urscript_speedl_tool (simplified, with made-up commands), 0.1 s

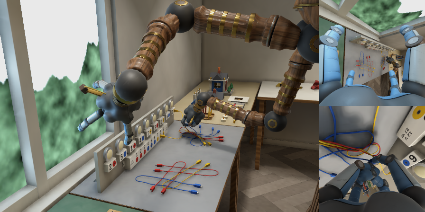R 168 680 1832, -27 76 59, -33 -65 69, 0, tips 0 18 151, 14 0 177, 0 -24 110, -12 0 176. L -169 308 956, -33 51 79, -47 -82 33, 195, tips 0 110 179, 110 0 179, 0 -110 179, -110 0 179. Base. Camera 747, -1 29 96, 100 3 0

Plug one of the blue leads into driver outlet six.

right: speedl(in_tool([0.230, -0.106, -0.088, -0.01, 0.48, -0.62]), a=5)
right: rq_move(255)
right: set_thumb([0.000, 0.000, 0.000])
right: set_index([0.000, 0.000, 0.000])
right: set_middle([0.000, 0.000, 0.000])
right: set_ring([0.000, 0.000, 0.000])
left: speedl(in_tool([0.000, 0.000, 0.000, 0.00, 0.00, 0.00]), a=5)
left: rq_move(0)
left: set_thumb([0.000, 0.000, 0.000])
left: set_index([0.000, 0.000, 0.000])
left: set_middle([0.000, 0.000, 0.000])
left: set_ring([0.000, 0.000, 0.000])
set_base([0.000, 0.000, 0.00])
